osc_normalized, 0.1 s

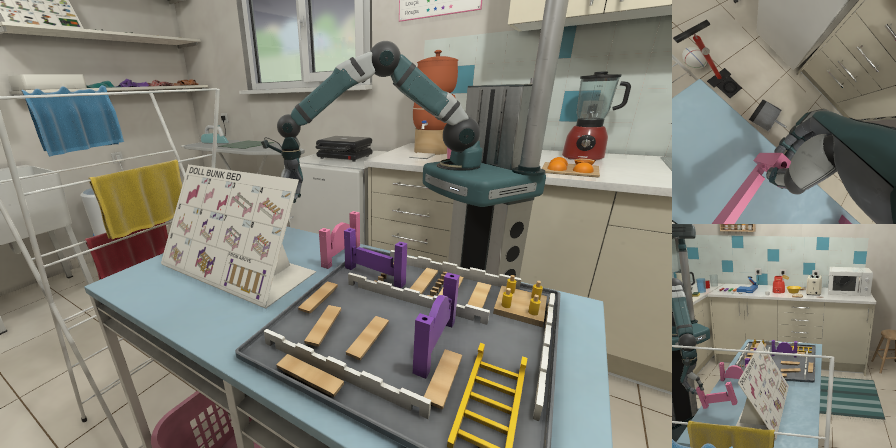R 617 -191 113, 49 35 -80, -65 -46 -60, 18, tips 16 29 123, 22 63 125, 5 63 124. Base. Camera 850 930 462, -32 -87 -37, -93 36 -4

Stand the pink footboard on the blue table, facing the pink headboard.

[0.002, -0.002, -0.026, 0.000, 0.000, 0.000, 0.92, 0.000, 0.000, 0.000, 0.000, 0.000, 0.000, 0.000, 0.000, 0.000, 0.000, 0.000, 0.000]
